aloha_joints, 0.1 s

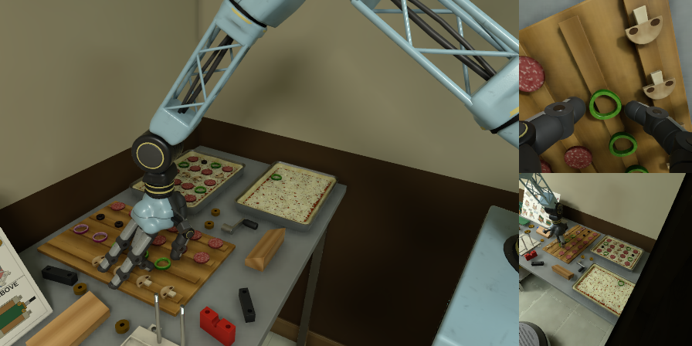R joints 0 54 15 98 -22 31 -50, 736 141 922, 0 2 -100, 21 98 2, 42, tips 0 -34 176, 30 122 159, 0 31 178, -30 122 159. Torso joints 667. Camera 175 572 1515, 51 -72 -46, -79 -61 8
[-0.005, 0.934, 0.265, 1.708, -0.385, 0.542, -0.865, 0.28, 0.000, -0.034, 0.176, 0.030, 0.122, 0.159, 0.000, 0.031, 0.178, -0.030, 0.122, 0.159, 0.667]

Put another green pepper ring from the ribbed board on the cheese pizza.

[-0.008, 0.945, 0.261, 1.704, -0.388, 0.532, -0.863, 0.28, 0.000, -0.033, 0.176, 0.030, 0.125, 0.156, 0.000, 0.032, 0.178, -0.030, 0.125, 0.156, 0.667]
